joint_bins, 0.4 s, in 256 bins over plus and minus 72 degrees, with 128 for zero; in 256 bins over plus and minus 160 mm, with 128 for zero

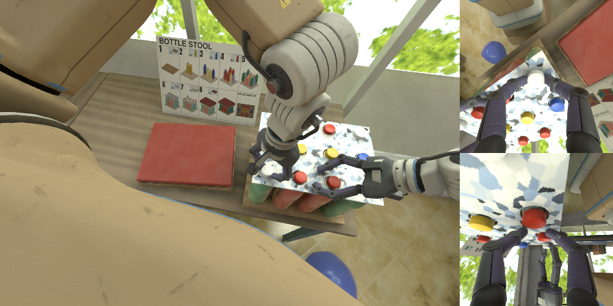R joints 97 36 -118 113 -27 9 -19, 335 -69 1037, -5 65 -76, -100 -9 -1, 29, tips 0 -23 146, 0 23 146. L joints 111 -3 -112 111 -61 11 102, 284 52 1040, 0 0 -100, 21 98 0, 23, tips 0 20 145, 0 -20 146. Torso joints 628. Base. Head 31 61. Camera 70 32 1479, 41 25 -88, 52 -86 0

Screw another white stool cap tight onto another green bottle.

128 128 128 128 128 128 128 65 128 128 128 128 128 128 134 125 120 129 139 131 52 17 128 128 128 128 128 128 128 128 128 128 128 128
